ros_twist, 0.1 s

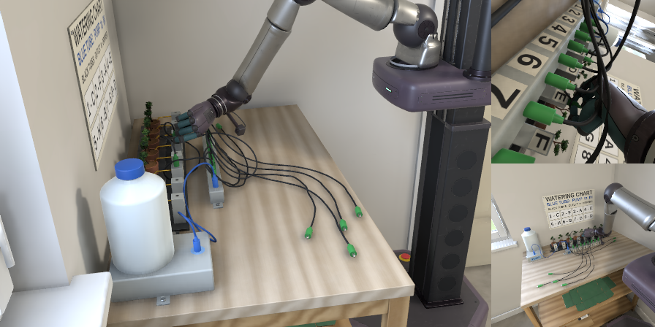R 745 41 944, 94 -9 -34, 11 99 2, 0, tips 15 37 105, 18 58 108, 7 46 62, -10 43 56, -22 42 51. Base. Camera 683 1353 1493, -9 -89 -44, -99 13 -5

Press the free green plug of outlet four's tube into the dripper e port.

twist: {linear: {x: -0.014, y: -0.007, z: 0.006}, angular: {x: -0.08, y: -0.03, z: -0.16}}
gripper: {position: 0.000}
thumb: {thumb_x: 0.000, thumb_y: 0.000, thumb_z: 0.000}
index: {index_x: 0.000, index_y: 0.000, index_z: 0.000}
middle: {middle_x: 0.000, middle_y: 0.000, middle_z: 0.000}
ring: {ring_x: 0.000, ring_y: 0.000, ring_z: 0.000}
little: {little_x: 0.000, little_y: 0.000, little_z: 0.000}
cmd_vel: {linear: {x: 0.000, y: 0.000}, angular: {z: 0.00}}
